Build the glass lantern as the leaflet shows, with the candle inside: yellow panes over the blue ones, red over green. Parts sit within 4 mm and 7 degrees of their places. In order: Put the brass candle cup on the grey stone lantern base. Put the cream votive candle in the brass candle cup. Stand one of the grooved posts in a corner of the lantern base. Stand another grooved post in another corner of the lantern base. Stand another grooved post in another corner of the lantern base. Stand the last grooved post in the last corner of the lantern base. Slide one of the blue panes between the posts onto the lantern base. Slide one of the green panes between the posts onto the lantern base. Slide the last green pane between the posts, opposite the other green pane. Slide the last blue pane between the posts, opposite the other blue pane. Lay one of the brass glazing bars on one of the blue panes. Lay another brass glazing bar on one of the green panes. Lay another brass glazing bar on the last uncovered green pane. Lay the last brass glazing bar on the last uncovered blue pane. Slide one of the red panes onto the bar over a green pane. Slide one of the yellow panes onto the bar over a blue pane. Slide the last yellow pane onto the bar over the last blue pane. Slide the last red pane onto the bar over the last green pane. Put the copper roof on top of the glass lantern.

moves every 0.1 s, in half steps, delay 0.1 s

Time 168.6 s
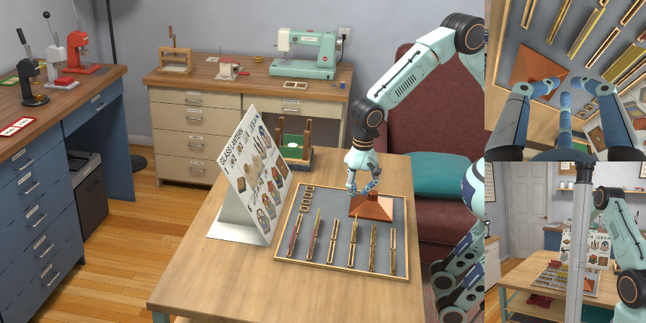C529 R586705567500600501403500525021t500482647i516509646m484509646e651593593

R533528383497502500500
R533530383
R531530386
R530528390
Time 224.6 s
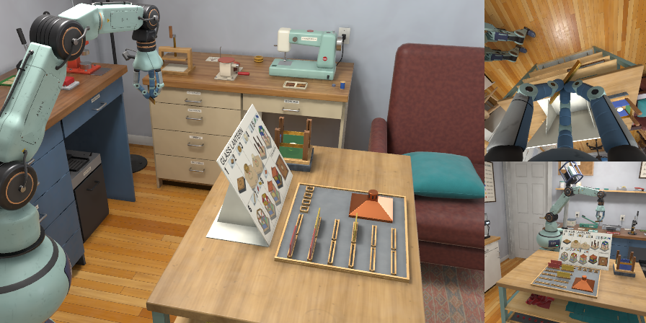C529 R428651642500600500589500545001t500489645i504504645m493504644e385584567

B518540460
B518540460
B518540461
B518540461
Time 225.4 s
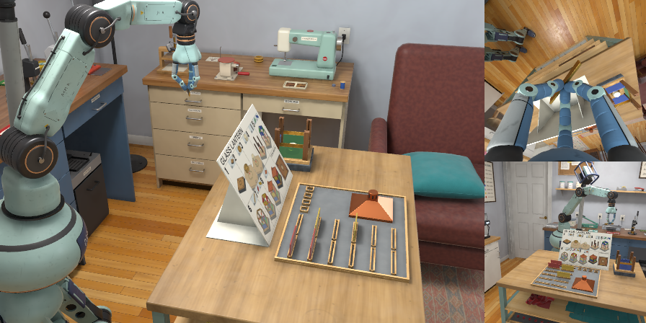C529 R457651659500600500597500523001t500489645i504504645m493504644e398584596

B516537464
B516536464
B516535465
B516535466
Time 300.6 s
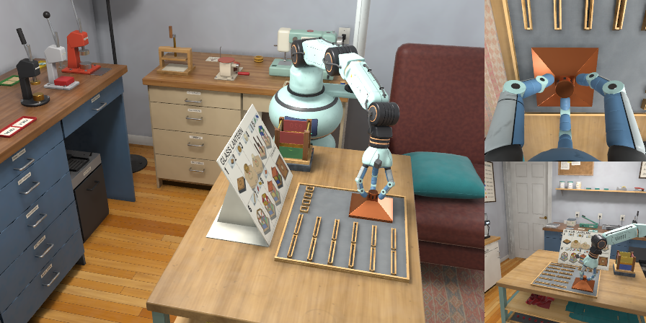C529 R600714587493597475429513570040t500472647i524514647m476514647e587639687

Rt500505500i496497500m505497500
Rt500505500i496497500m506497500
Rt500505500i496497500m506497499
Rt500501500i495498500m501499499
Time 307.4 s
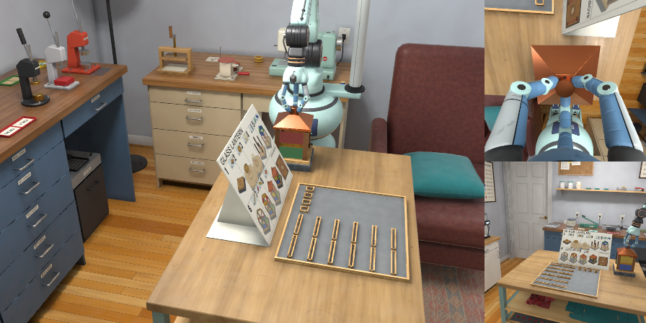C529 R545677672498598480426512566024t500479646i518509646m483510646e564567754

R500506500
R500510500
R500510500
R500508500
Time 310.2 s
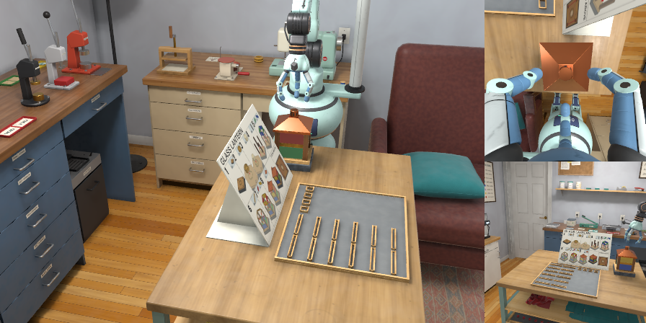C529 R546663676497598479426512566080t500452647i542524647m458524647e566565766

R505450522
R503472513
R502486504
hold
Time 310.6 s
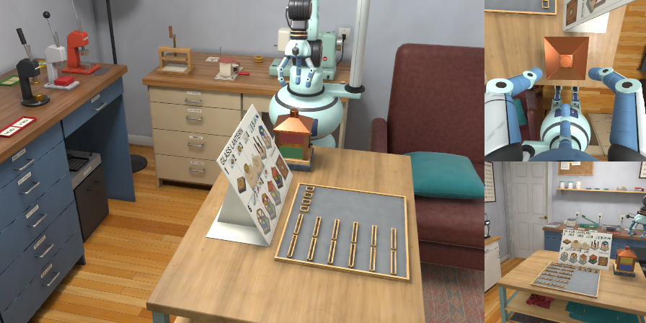C529 R547655679497598479426512567081t500452647i542524646m458524647e568564772

hold
hold
hold
hold
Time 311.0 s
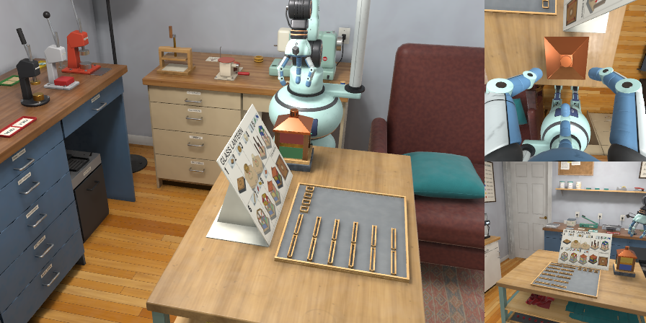C529 R547655679497598480426512567081t500452647i542524646m458524647e568564771

hold
hold
hold
hold
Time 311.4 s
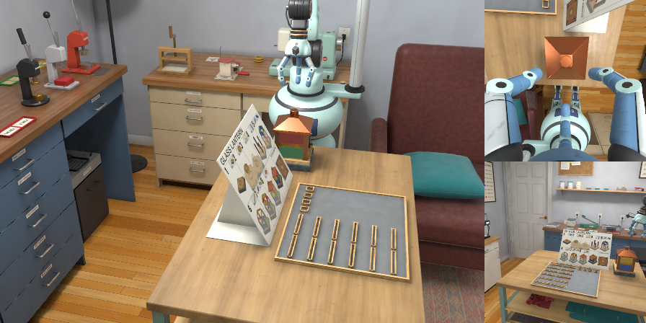C529 R547655679497598480426512567081t500452647i542524646m458524647e568564771

done
